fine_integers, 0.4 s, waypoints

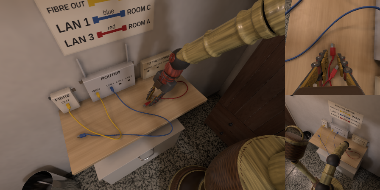R 478 358 39, 6 37 -93, 86 45 24, 25. Camera 56 468 624, 62 -9 -78, -17 -99 -1
47793,35783,3915,-14866,-25606,-5340,2470

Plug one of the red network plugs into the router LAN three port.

47989,36278,2773,-14875,-25610,-5433,0
